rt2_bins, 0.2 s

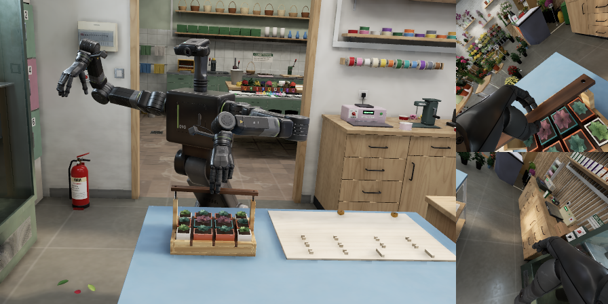R 325 -438 410, 0 0 -100, 100 0 0, 96, tips 15 -12 123, 21 106 124, 4 106 125, -13 107 122, -28 104 102. L 501 374 193, 2 -2 -100, -87 -50 -1, 22, tips 15 -28 124, 24 -66 125, 6 -65 125, -10 -42 57, -22 -42 51. Base. Camera 1631 989 657, -86 -44 -26, -46 88 5

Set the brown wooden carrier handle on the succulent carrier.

0 128 128 128 128 128 128 0 128 128 128 128 128 128 128 128 128 128 128 128 128 128 128 128 127 125 128 128 128 236 128 128 128 128 128 128 128 128 128 128 128 128 128 128 128 128 128 128
